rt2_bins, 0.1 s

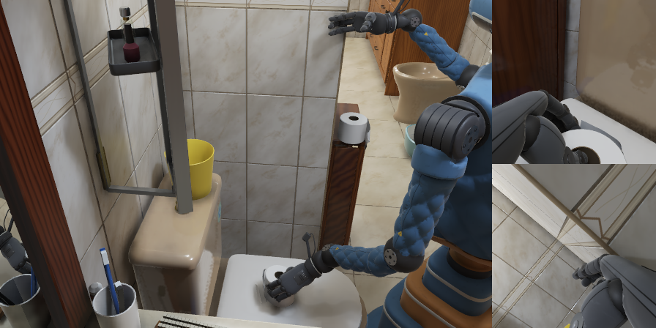R 577 -24 1229, -9 99 -6, 99 9 -4, 96, tips 17 -13 122, 29 106 124, 6 107 125, -18 107 121. L 394 407 518, 63 13 -77, 20 -98 0, 20, tips 16 -27 123, 25 -64 124, 6 -65 124, -14 -62 120. Camera -306 1072 1629, 65 -51 -56, -62 -79 0

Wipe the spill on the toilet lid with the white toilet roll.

0 128 128 128 128 128 128 0 128 128 128 128 128 128 128 128 128 128 128 128 135 133 128 128 128 128 241 128 128 128 128 128 128 128 128 128 128 128 128
